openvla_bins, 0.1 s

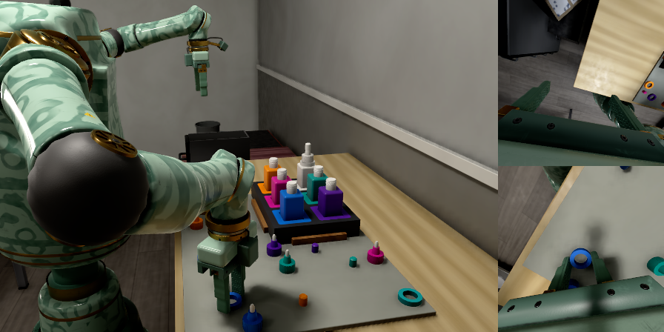R -30 217 676, 2 94 33, 47 -30 83, 37. L -155 -248 1319, 3 94 33, 24 31 -92, 110. Base. Camera 449, -2 -94 -33

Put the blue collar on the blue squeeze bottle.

129 126 128 128 128 128 51 128 128 128 128 128 128 255 128 128 128
